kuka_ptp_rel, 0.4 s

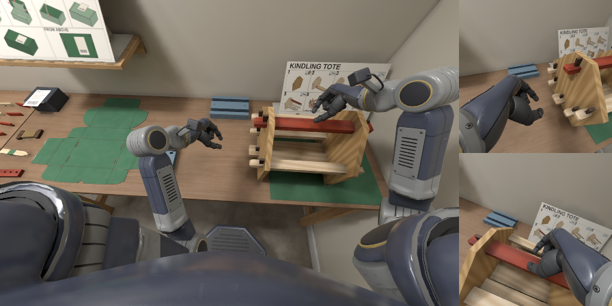R joints 59 51 -46 113 57 -97 30, 471 -240 1150, 1 34 -94, 100 -1 0, 11, tips 15 28 125, 15 66 125, 6 44 74, -10 40 66, -21 39 59. L joints 104 -19 -100 128 16 -95 10, 406 57 1071, 0 -60 -80, -100 0 0, 8, tips 15 -30 124, 15 -63 125, 6 -44 74, -10 -40 66, -21 -39 59. Torso joints 689. Base. Head 4 60. Camera 99 3 1534, 50 3 -87, 6 -100 0

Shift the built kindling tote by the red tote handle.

R: GRIP(72.6)
R: SET_thumb({thumb_x -0.2, thumb_y -34.9, thumb_z -0.3})
R: SET_index({index_x 3.2, index_y 35.5, index_z -0.2})
R: SET_middle({middle_x -3.4, middle_y 37.2, middle_z 47.3})
R: SET_ring({ring_x -2.4, ring_y 26.2, ring_z 48.6})
R: SET_little({little_x -2.1, little_y 14.7, little_z 39.3})
L: GRIP(8.4)
